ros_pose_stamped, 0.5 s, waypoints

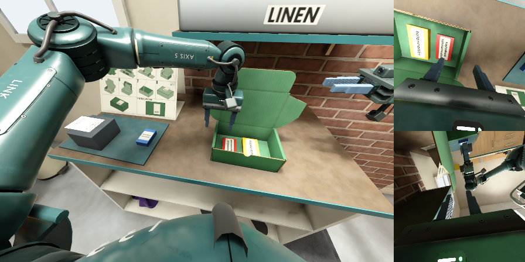R 517 -290 261, 3 100 -8, -100 3 -2, 32. L 474 1 118, 2 0 -100, 3 100 0, 69. Base. Head 10 42. Camera 112 14 406, 73 13 -67, 17 -99 0
right_pose: {position: {x: 0.5172, y: -0.2897, z: 0.2610}, orientation: {x: -0.519, y: 0.522, z: 0.466, w: 0.491}}
right_gripper: {position: 0.0322}
left_pose: {position: {x: 0.4739, y: 0.0007, z: 0.1184}, orientation: {x: 0.017, y: 1.000, z: 0.002, w: 0.011}}
left_gripper: {position: 0.0688}
base: {forward: 0.0000, left: 0.0000, turn_left: 0.000}
head: {pan: 0.173, tilt: 0.733}

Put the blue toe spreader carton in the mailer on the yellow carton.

right_pose: {position: {x: 0.5171, y: -0.2896, z: 0.2613}, orientation: {x: -0.519, y: 0.522, z: 0.466, w: 0.491}}
left_pose: {position: {x: 0.4628, y: 0.1992, z: 0.1049}, orientation: {x: 0.023, y: 0.998, z: -0.002, w: 0.061}}
